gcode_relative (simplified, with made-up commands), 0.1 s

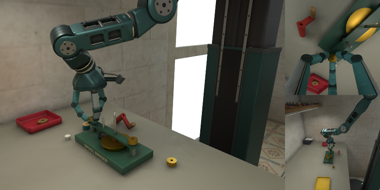R 434 -109 75, 0 -1 -100, 89 45 -1, 20, tips 0 -19 152, 16 9 152, -16 9 152. Base. Camera 628 484 340, -51 -80 -31, -84 54 0

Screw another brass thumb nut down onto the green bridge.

G91 G1 X0.5 Y0.8 Z0.1 A0.0 B0.0 C10.5 S6.8
M100 (thumb) 0.0 -4.0 1.1
M100 (index) 5.0 2.0 2.0
M100 (middle) -4.1 2.0 2.0
